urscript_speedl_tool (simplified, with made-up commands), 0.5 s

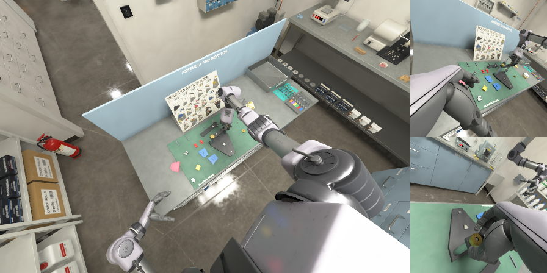R 150 815 444, -1 100 -4, -22 -4 -97, 33, tips 15 23 124, 23 71 125, 5 71 125, -11 40 66, -27 38 59. L -165 718 -37, 82 55 16, 32 -21 -92, 96, tips 15 12 123, 26 -105 124, 5 -106 125, -16 -106 122, -40 -102 103. Base. Head -48 66. Camera 962, 0 91 41, 100 0 0

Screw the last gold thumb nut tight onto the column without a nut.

right: speedl(in_tool([0.000, 0.000, 0.000, 0.00, 0.00, 0.00]), a=5)
right: rq_move(243)
right: set_thumb([0.002, 0.038, -0.010])
right: set_index([-0.002, -0.019, -0.005])
right: set_middle([0.000, -0.018, -0.006])
right: set_ring([0.000, 0.000, -0.007])
right: set_little([0.000, 0.000, -0.006])
left: speedl(in_tool([0.000, 0.000, 0.000, 0.00, 0.00, 0.00]), a=5)
left: rq_move(0)
left: set_thumb([0.000, 0.000, 0.000])
left: set_index([0.000, 0.000, 0.000])
left: set_middle([0.000, 0.000, 0.000])
left: set_ring([0.000, 0.000, 0.000])
left: set_little([0.000, 0.000, 0.000])
set_base([0.000, 0.000, 0.000])
set_head([0.00, 0.00])
